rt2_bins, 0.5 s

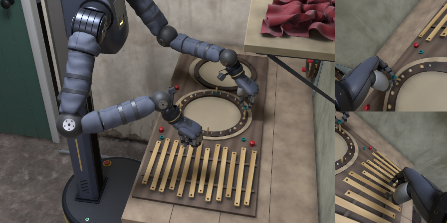R 431 -318 138, 0 0 -100, 100 -5 0, 13, tips 15 27 124, 15 66 125, 6 43 75, -10 40 66, -22 39 60. L 628 11 82, 0 0 -100, -92 39 0, 3, tips 15 -33 124, 17 -58 125, 6 -45 63, -10 -43 56, -22 -42 51. Base. Camera 541 -1525 1285, -12 76 -63, 99 15 -1

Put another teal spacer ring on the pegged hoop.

0 128 128 128 128 128 128 219 128 128 128 128 128 128 128 128 128 128 128 128 128 128 128 128 129 119 128 128 128 255 129 127 129 128 128 128 128 128 128 128 128 128 128 128 128 128 128 128
